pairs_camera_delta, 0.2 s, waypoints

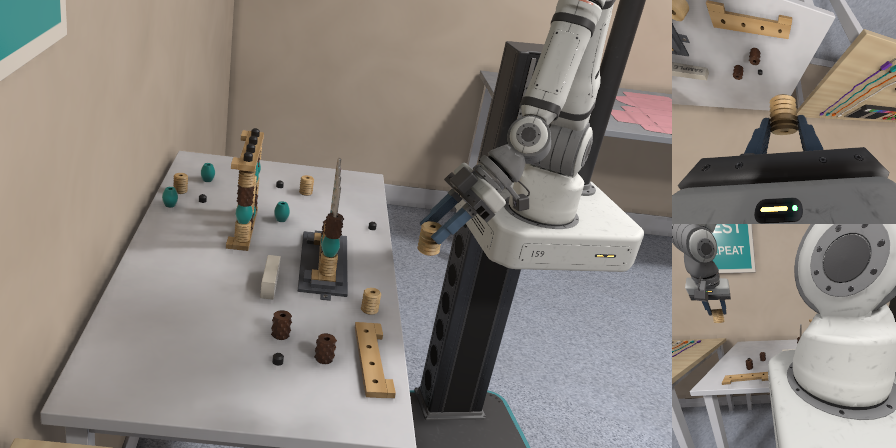R 171 10 1285, -72 69 12, 32 47 -82, 38. Base. Camera 916, 12 -88 -46

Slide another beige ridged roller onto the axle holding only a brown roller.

position x=+0 y=-1 z=+0 grip=-38 | base forward=-49 left=+1 turn_left=-1.6
